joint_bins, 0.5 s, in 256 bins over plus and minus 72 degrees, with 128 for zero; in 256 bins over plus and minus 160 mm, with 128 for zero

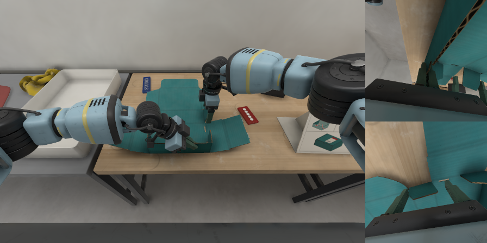R joints 120 12 -116 59 -73 70 -47, 627 -110 858, 2 0 -100, -100 -1 -2, 91. L joints 101 28 -94 105 -95 44 -17, 454 -40 862, 2 -64 -76, 100 1 1, 3. Torso joints 415. Base. Head 0 50. Camera 186 0 1317, 64 0 -77, 0 -100 0

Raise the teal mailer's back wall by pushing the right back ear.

137 137 128 153 126 127 142 196 128 128 128 128 128 128 128 0 128 128 128 128 128 128
